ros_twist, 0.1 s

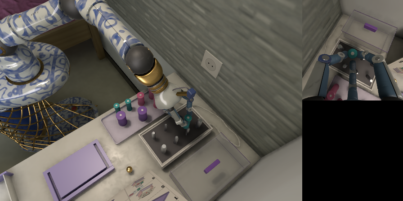R 685 -360 167, 51 -35 -79, -82 -48 -31, 21, tips 0 -20 146, 16 10 147, -15 9 146. Base. Camera 543 -632 749, 6 52 -85, 99 -13 0

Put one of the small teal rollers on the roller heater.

twist: {linear: {x: 0.027, y: -0.011, z: -0.033}, angular: {x: -0.01, y: 0.01, z: -0.03}}
gripper: {position: 0.003}
thumb: {thumb_x: 0.000, thumb_y: 0.013, thumb_z: -0.006}
index: {index_x: -0.016, index_y: -0.011, index_z: -0.006}
middle: {middle_x: 0.021, middle_y: -0.010, middle_z: -0.006}
cmd_vel: {linear: {x: 0.000, y: 0.000}, angular: {z: 0.00}}
